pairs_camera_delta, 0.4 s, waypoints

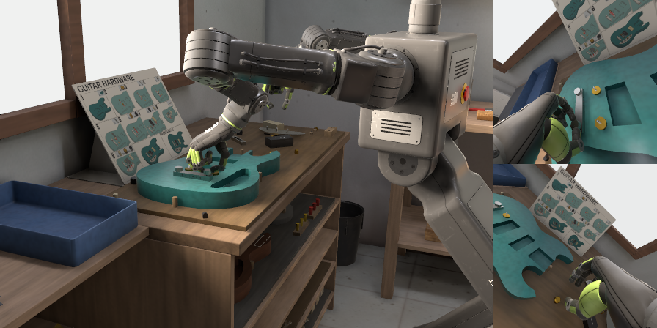R 93 -177 1652, -2 96 29, -96 -10 27, 27, tips 15 26 124, 24 68 125, 6 68 125, -10 40 66, -21 39 60. L -98 25 1371, -1 96 29, 100 0 3, 5, tips 17 -32 107, 19 -61 108, 7 -44 67, -9 -40 59, -21 -40 54. Base. Camera 496, 1 -96 -29

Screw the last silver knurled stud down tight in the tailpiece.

R: position x=-1 y=+0 z=+0 grip=+1 thumb thumb_x=+0 thumb_y=+0 thumb_z=+0 index index_x=+0 index_y=+0 index_z=+0 middle middle_x=+0 middle_y=+0 middle_z=+0 ring ring_x=+0 ring_y=+0 ring_z=-1 little little_x=+0 little_y=+0 little_z=+0 | L: position x=-2 y=+0 z=+1 rotation rx=-0.6 ry=+47.8 rz=+14.4 grip=-5 thumb thumb_x=+1 thumb_y=-8 thumb_z=-4 index index_x=+1 index_y=+9 index_z=-5 middle middle_x=+0 middle_y=-1 middle_z=-4 ring ring_x=-1 ring_y=-2 ring_z=-3 little little_x=+0 little_y=-2 little_z=-3 | base forward=+0 left=+0 turn_left=+0.0
